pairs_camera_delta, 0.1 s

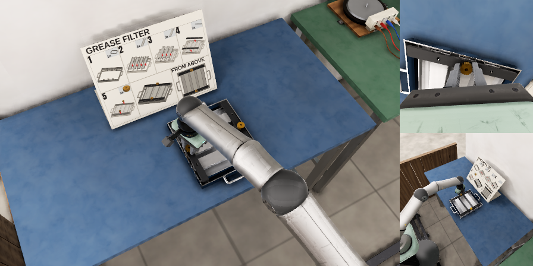R -35 48 1207, -4 51 86, -74 -59 31, 25. Base. Camera 1113, 3 -51 -86

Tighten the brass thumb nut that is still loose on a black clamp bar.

rotation rx=-0.9 ry=+14.4 rz=+24.5 grip=-24 | base forward=+0 left=+0 turn_left=+0.0
